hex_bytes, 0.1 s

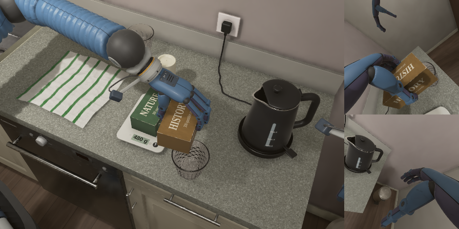R 350 555 306, 0 100 0, 70 0 71, 116, tips 15 -27 139, 23 111 142, 6 111 142, -11 111 137. L 24 684 522, 20 98 -7, -92 21 34, 80, tips 16 6 142, 23 -89 142, 6 -89 142, -11 -90 138. Camera 853, 0 78 62, 100 0 0

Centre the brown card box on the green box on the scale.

8008018008008008000008008008008008008008008008008008008007598F27C47FA81A82D702800800800800800800800800800800800800
